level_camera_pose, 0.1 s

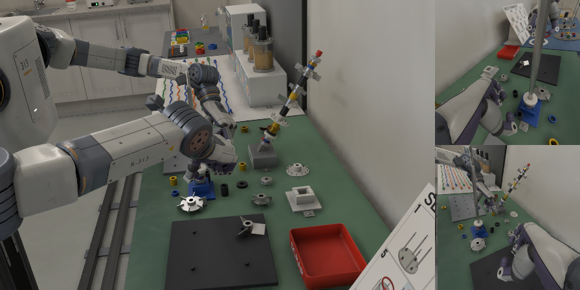R -67 446 794, -28 91 31, 71 -2 70, 21, tips 17 22 106, 17 71 108, 7 44 74, -9 40 66, -22 39 59. L -60 519 1043, -30 89 -34, -76 -1 65, 19, tips 16 -23 107, 17 -71 107, 7 -44 74, -10 -40 66, -22 -39 60. Camera 612, -4 43 90, 100 9 0
R483611448472591531571498570021t500500500i500500500m500500500r500500500l500500500 L485630511470589466424499565019t500500500i500500500m500500500r500500500l500500500

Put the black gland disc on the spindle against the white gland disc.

R489617460470592525560498580021 L488631522476589461414499551019t500501500l500500499
